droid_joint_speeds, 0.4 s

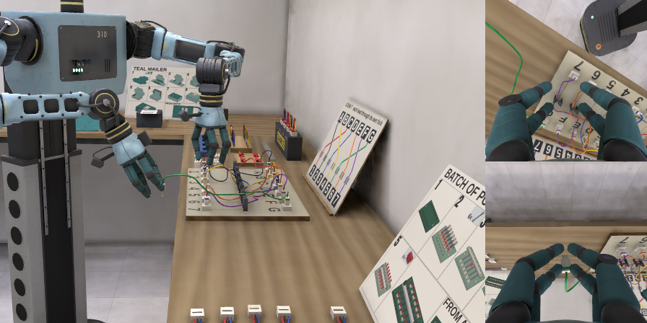R joints 46 55 -68 123 49 -63 -63, 454 -115 134, 39 32 -86, -64 77 0, 4, tips 18 -10 131, 19 10 131, -19 13 132, -19 -13 132. L joints 78 35 -86 102 79 -89 46, 453 102 169, 0 0 -100, -93 36 0, 39, tips 18 28 131, 19 -28 131, -19 -28 131, -19 28 131. Torso joints 760. Base. Camera 1336 -1040 509, -55 80 -24, 82 57 3

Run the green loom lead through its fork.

[0.00, 0.00, 0.00, 0.00, 0.00, 0.00, 0.00, 0.97, 0.000, 0.000, 0.000, 0.000, 0.000, 0.000, 0.000, 0.000, 0.000, 0.000, 0.000, 0.000, -0.01, -0.08, 0.01, -0.15, 0.02, 0.04, -0.20, 0.65, 0.000, 0.000, 0.000, 0.000, 0.000, 0.000, 0.000, 0.000, 0.000, 0.000, 0.000, 0.000, 0.000, 0.000, 0.000, 0.000]
